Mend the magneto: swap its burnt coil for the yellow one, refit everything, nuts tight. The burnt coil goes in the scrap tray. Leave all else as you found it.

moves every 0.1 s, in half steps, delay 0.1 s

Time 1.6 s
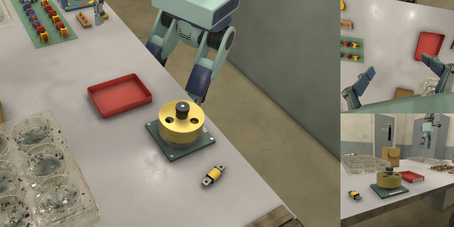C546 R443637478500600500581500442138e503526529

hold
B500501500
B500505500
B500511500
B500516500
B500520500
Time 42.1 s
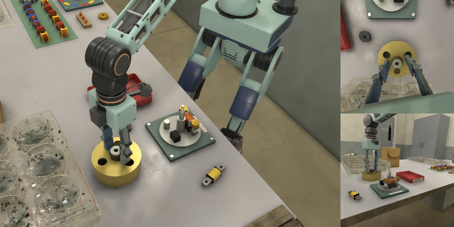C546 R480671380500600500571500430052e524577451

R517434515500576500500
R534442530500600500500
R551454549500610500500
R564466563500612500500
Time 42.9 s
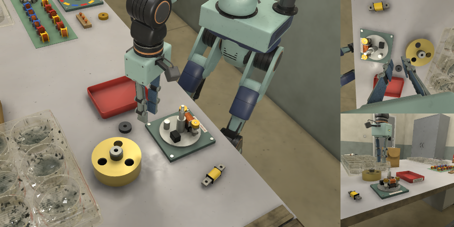C546 R502651401500600499428499430029e550544465

R573482569502612499500
R571488567502612499500
R566498563502612499500
R555508552502606501500
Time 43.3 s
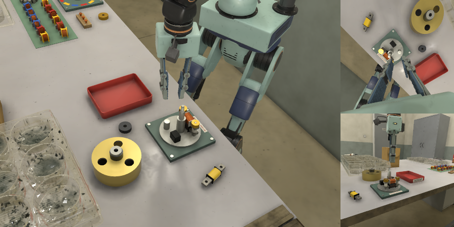C546 R517649416500600499400500509029e564534475

R533522532502584501500
R517530515502560499500e525510484
R503522505502530499500e516512479
hold
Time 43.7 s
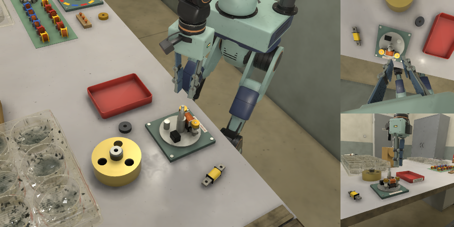C546 R522653420500600500415500552029e570534475

R500500500500502500500
hold
hold
R501520498500488500500
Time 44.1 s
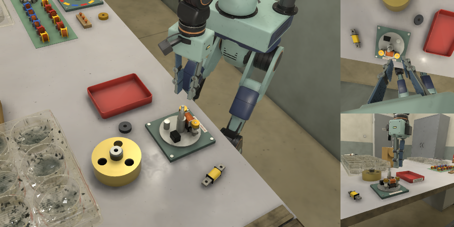C546 R522653420500600500416500553029e570534475

R502542499500480500500
R502554501500484500500
R500552500500494500500
R500540500
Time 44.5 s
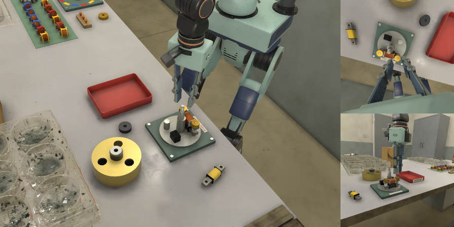C546 R522662420500600500410500544029e569537471

R500526500
R500514500
hold
hold
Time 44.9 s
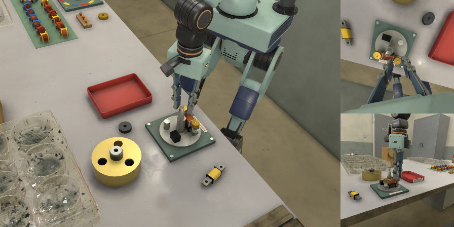C546 R522667420500600500410500544029e568539467

R500500500500500500484
hold
hold
hold
hold
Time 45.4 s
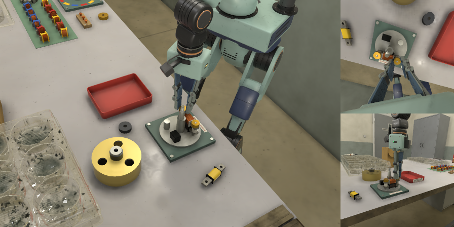C546 R522668420500600500410500544022e568539467

hold
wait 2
R502498501500452500500
R502498501500404500500
R501498498498384499500
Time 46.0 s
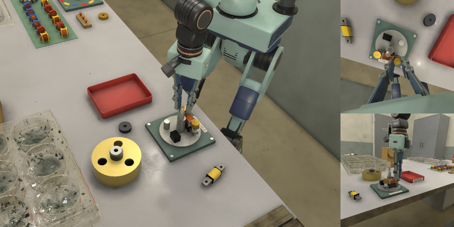C546 R522667420500600500402500522022e565538469

R501498498499384498500
R501498498501384498500
R501498498501382498500
R502498499499382498500
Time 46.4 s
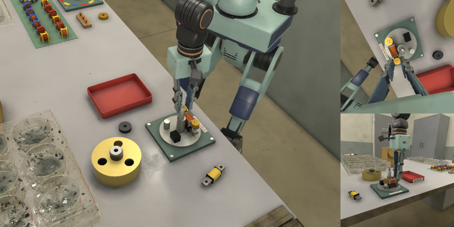C546 R522667420499600501421500439021e558536472

R502498499499384498500
R502498499501386498500
R502498501501384498500
R502498501501384498500
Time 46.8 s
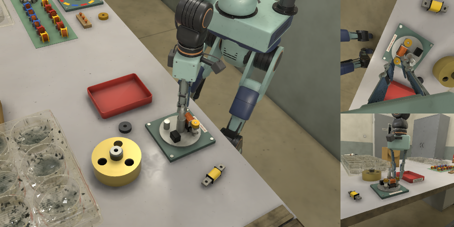C546 R522667420499600500497500400021e552535475

R502500501501386498500
R502500501501384498500
R502500501501382498500
R502500501501384498500
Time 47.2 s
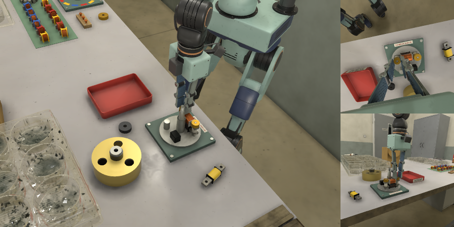C546 R522667420500600500574500433021e546535478

R501500502502386499500
R501500502502386499500
R501500502501382498500
R499500502501382498500
